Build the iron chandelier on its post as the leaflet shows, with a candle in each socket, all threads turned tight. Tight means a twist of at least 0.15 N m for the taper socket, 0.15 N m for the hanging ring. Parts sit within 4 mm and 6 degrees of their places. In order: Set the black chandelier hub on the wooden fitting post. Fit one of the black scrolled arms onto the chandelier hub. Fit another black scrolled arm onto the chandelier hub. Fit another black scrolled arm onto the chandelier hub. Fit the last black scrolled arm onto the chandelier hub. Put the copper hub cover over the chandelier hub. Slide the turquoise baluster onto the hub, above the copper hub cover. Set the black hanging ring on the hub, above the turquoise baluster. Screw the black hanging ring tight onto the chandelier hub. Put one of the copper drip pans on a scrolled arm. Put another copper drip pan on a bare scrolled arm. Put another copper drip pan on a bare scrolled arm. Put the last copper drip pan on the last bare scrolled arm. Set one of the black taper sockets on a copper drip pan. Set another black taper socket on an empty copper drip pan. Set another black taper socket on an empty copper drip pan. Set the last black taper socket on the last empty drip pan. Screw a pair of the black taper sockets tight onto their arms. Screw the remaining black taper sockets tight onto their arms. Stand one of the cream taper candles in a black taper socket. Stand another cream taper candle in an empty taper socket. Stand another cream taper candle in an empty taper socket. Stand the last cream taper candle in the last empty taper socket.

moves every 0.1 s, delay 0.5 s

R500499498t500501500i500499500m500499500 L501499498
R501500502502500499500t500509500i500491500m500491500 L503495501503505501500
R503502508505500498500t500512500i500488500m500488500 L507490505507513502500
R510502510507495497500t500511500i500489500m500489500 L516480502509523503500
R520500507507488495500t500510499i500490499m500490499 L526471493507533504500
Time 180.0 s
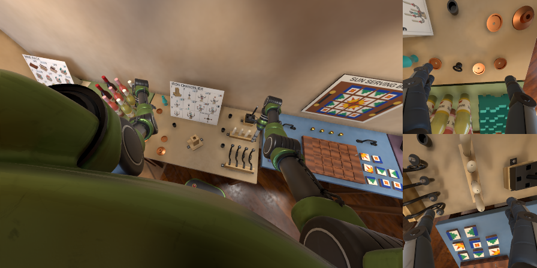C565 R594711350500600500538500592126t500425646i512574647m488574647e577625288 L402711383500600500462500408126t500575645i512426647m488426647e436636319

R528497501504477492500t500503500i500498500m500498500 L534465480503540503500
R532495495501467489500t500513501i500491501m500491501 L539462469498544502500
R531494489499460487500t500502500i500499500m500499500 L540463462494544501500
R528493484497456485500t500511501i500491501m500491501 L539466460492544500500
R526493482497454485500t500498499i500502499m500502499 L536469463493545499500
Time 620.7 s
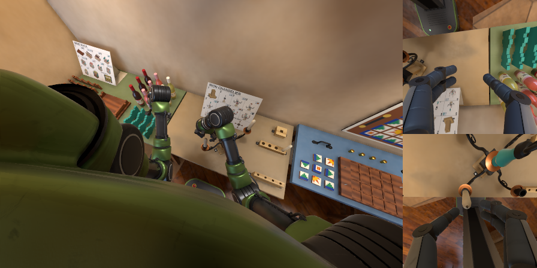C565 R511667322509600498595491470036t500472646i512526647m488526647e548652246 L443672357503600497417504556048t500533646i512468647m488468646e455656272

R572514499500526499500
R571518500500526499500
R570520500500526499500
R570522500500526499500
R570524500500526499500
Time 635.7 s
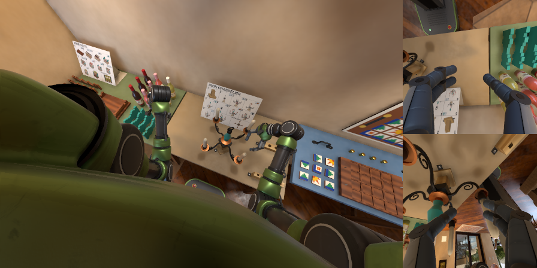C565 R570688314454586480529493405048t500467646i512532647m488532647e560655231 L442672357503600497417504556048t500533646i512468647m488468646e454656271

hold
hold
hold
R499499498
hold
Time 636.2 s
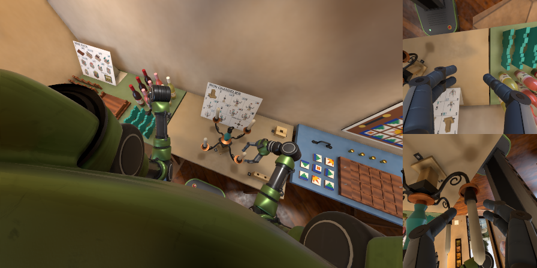C565 R567696303440579485518494402048t500467646i512532647m488532647e556656222 L443672357503600497417504556048t500533646i512468647m488468646e454656273

hold
hold
R500500500500499501500
R501500500
hold
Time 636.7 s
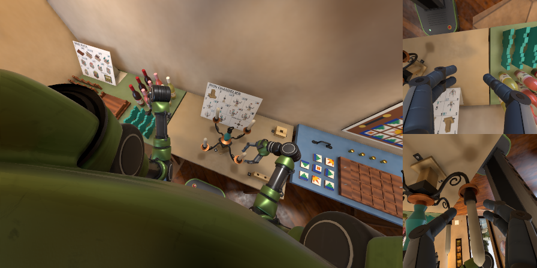C565 R567696303441579484518494402048t500467646i512532647m488532647e555656222 L443672357503600498417504556048t500533646i512468647m488468646e454656272

hold
hold
hold
hold
hold
R499499499
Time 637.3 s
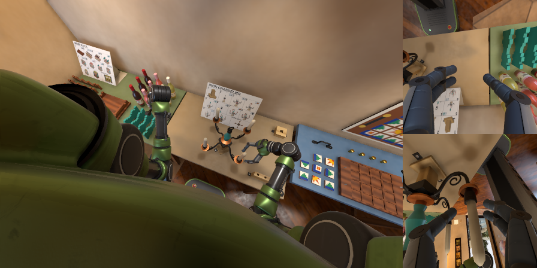C565 R567696303440578484519494402048t500467646i512532647m488532647e556656223 L443672357503600498417504556048t500533646i512468647m488468646e454656272

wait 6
R500500499500501499500
hold
hold
R500500499500500500500
hold
hold
hold
hold
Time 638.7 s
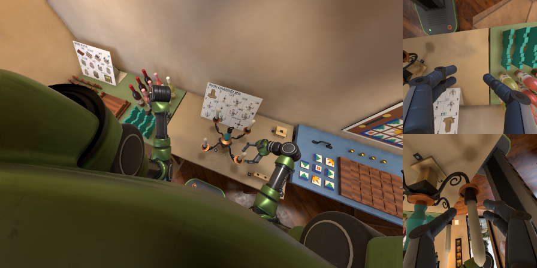C565 R567696303441579484518494402048t500467646i512532647m488532647e556656222 L443672357503600498417504556048t500533646i512468647m488468646e454656272

hold
R499499499
hold
R499499498
hold
hold
R500499499
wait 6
R508491498500501497500
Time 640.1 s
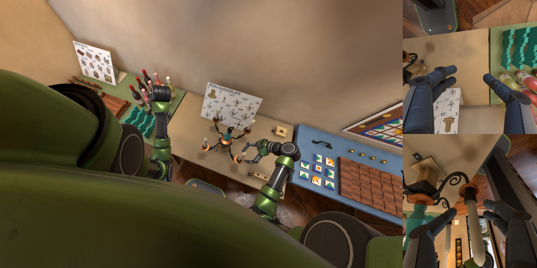C565 R567696303440579484518494402048t500467646i512532647m488532647e556656222 L443672357503600498417504556048t500533646i512468647m488468646e454656272

R518482496500504493500
R531473489498508486500
R540470480497512479500
R545471471494516474500
R548474465492518470500
R549477461488520468500
R550479459486521467500
R550479459483521468500
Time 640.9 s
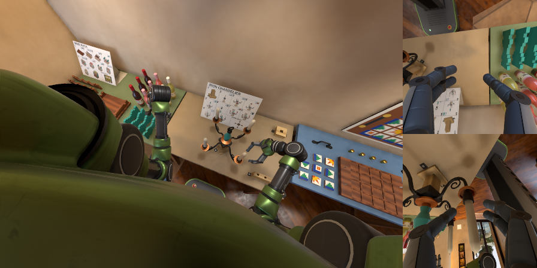C565 R575689301450586487510491401048t500467646i512532647m488532647e555656221 L443672357503600497417504556048t500533646i512468647m488468646e454656272

R550480460481520468500
R550480461479520470500
R551479461479519472500
R551478462478518475500
R552478462478517478500
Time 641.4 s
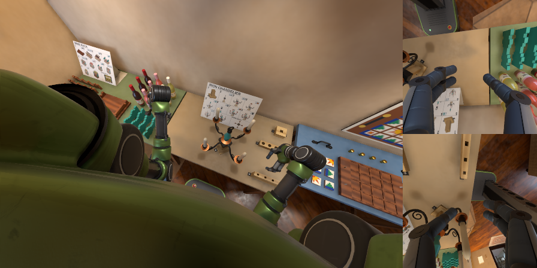C565 R596680286486597482476479405048t500467646i512532647m488532647e551656217 L443672357503600498417504556048t500533646i512468647m488468646e454656272

R551478464480515482500
R549479466482513486500
R543481470486510489500
R535484476489507492500
R522489484
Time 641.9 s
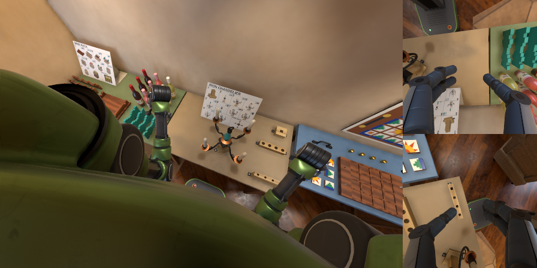C565 R618672270513588454442469424048t500467646i512532647m488532647e554656220 L443672357503600498417504556048t500533646i512468647m488468646e454656272

R511494491
hold
R501499498
hold
hold
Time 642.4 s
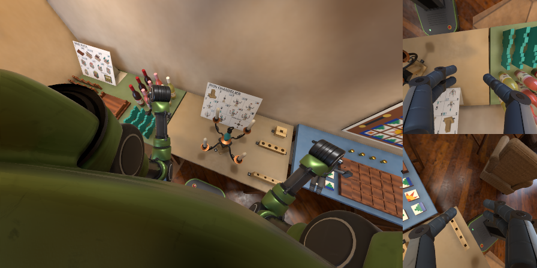C565 R634664258517576437428466440048t500467646i512532647m488532647e559656227 L443672357503600498417504556048t500533646i512468647m488468646e454656272

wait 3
R489504506502498502500
R478509514505495504500
R465515522509491507500
R456519527513487510500
R450522530517483514500
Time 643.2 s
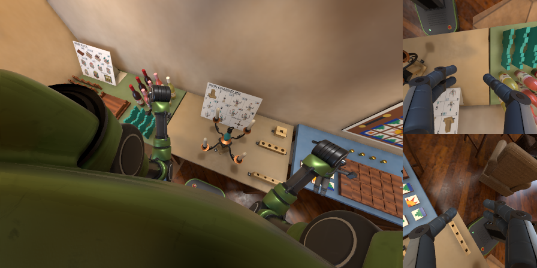C565 R635664258518575436428466440048t500467646i512532647m488532647e560656227 L443672357503600498417504556048t500533646i512468647m488468646e454656272

R448522532519480518500
R448523533521477523500
R448523534521474527500
R449523534520473531500
R449523534518472534500
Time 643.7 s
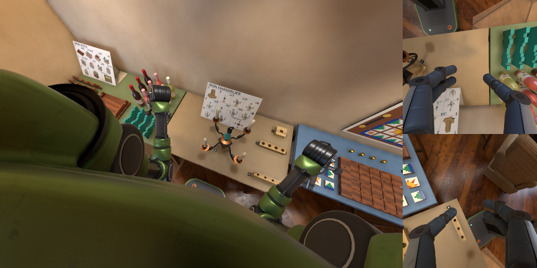C565 R622670267518584449440468427048t500467646i512532647m488532647e555656221 L443672357503600497417504556048t500533646i512468647m488468646e454656272

R450524535515472536500
R450524535512472537500
R450524535508472536500
R450524536506474535500
R451524535503477531500
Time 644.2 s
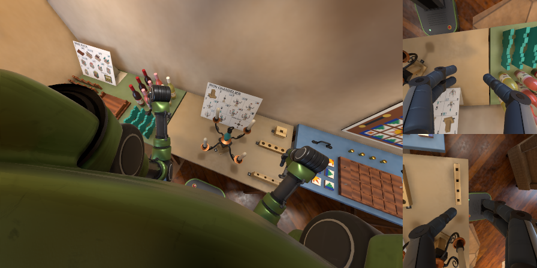C565 R601680282496597476481476405048t500467646i512532647m488532647e550655216 L443672357503600498417504556048t500533646i512468647m488468646e454656273

R453523534501480527500
R459519529500485520500
R467515523499490514500
R479509514500495508500
hold
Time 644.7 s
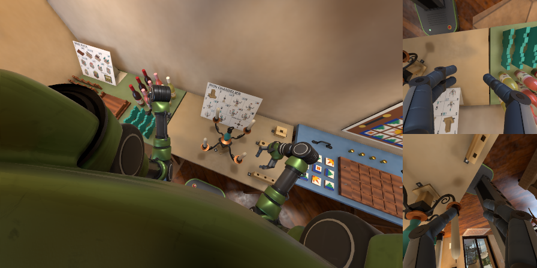C565 R579691297459588477528488405048t500467646i512532647m488532647e557656224 L443672357503600498417504556048t500533646i512468647m488468646e454656272

hold
R499500499500500501500
hold
hold
hold
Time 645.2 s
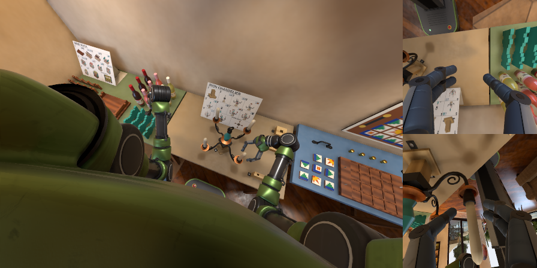C565 R567696305446579469543494410048t500467646i512532647m488532647e561655231 L443672357503600497417504556048t500533646i512468647m488468646e454656272

hold
hold
hold
hold
R495507496t500503500i500498500m500498500
R490514494501500499500t500506499i500496499m500495499
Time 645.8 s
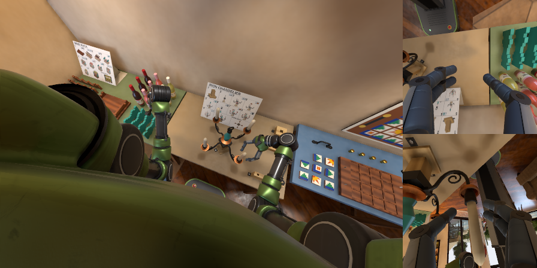C565 R567696305446578469543494410048t500467646i512532647m488532647e561655232 L443672357503600498417504556048t500533646i512468647m488468646e454656272

R486519491t500503500i500498500m500498500
R485520491t500499500
R486518491t500498500m500501500
R488516492500500500500
R492511494
R496506497
hold
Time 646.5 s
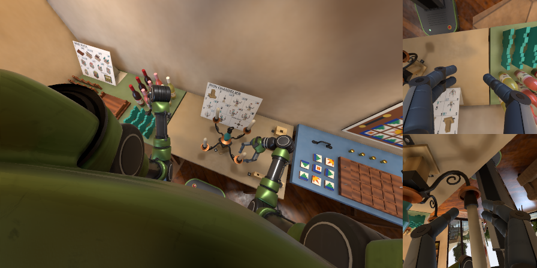C565 R563702303446579469543494410042t500470646i512530646m488529647e559656228 L443672357503600497417504556048t500533646i512468647m488468646e454656272

hold
hold
Rt500504500i500496500m500496500
Rt500505500i500495500m500495500
Ri500495500
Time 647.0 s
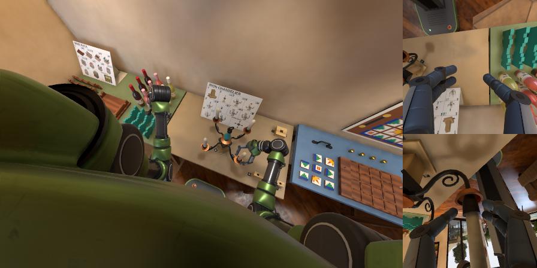C565 R560706302446579469543494410044t500469645i512530647m488530647e558656226 L443672357503600497417504556048t500533646i512468647m488468646e454656272

Rt500505500i500495500m500495500
Rt500505500i500495500m500495500
Ri500495500m500495500
Rt500505500i500495500m500495500
Rt500505500i500495500m500500499
Rt500502500i500500499m500501500
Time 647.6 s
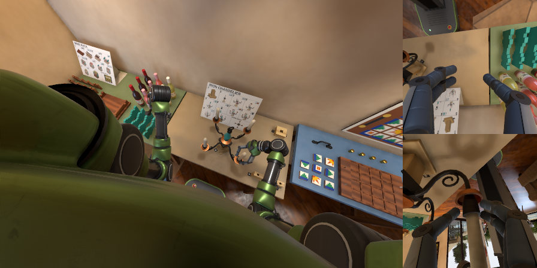C565 R560706302446579469543494410034t500474645i512525647m488525647e558656226 L443672357503600498417504556048t500533646i512468647m488468646e454656272

Rt500504499i500497499m500496499
Rt500508497i500493498m500491498
Rt500512495i500489497m500487497
Rm500489497
Rt500512496i500489497m500489497
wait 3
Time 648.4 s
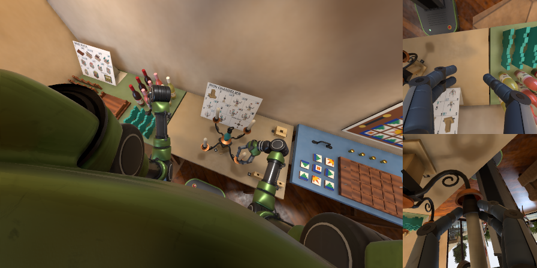C565 R560706302447579469543494410023t500480645i512520646m488520647e558656226 L443672357503600498417504556048t500533646i512468647m488468646e454656272

hold
R500499500
hold
hold
R499499499500501500500
hold
R498499498500502500500
R498499498500502500500
hold
hold
R499499499
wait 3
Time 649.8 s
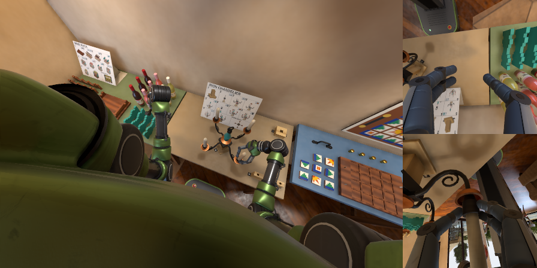C565 R559706301446579470542494409023t500480645i512520646m488520647e557656225 L443672357503600497417504556048t500533646i512468647m488468646e454656272

hold
hold
hold
R499499499500502500500
R498499498
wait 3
Rt500509497i500492498m500492498
Rt500503499i500497499m500497499
